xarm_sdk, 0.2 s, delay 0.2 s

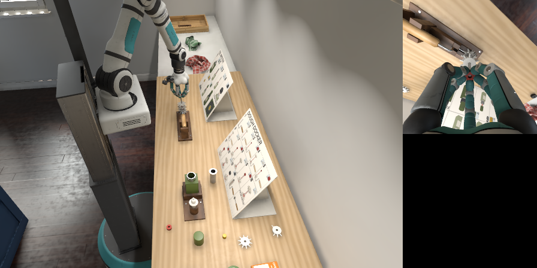R 397 267 162, 0 0 -100, 57 82 0, 16, tips 0 -16 146, 16 -5 146, 9 13 146, -10 13 146, -15 -5 146. Base. Camera 72 -1038 1059, 24 70 -67, 94 -34 -2
arm.set_servo_cartesian([396.9, 267.1, 161.8, -179.9, -0.3, 145.4])
arm.set_gripper_position(86)
arm.move_thumb(0.0, -15.9, 145.9)
arm.move_index(15.5, -5.1, 146.0)
arm.move_middle(9.4, 12.8, 146.1)
arm.move_ring(-9.6, 13.2, 145.9)
arm.move_little(-14.7, -4.7, 146.0)
base.move(0.0, 0.0, 0.0)

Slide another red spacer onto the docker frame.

arm.set_servo_cartesian([397.4, 266.4, 137.3, -180.0, -0.3, 145.4])
arm.set_gripper_position(5)
arm.move_thumb(-1.0, -7.9, 141.9)
arm.move_index(3.3, 0.5, 139.0)
arm.move_middle(1.3, 2.6, 139.0)
arm.move_ring(-1.0, 3.4, 138.9)
arm.move_little(-1.8, -1.1, 138.4)
base.move(0.0, 0.1, 0.0)
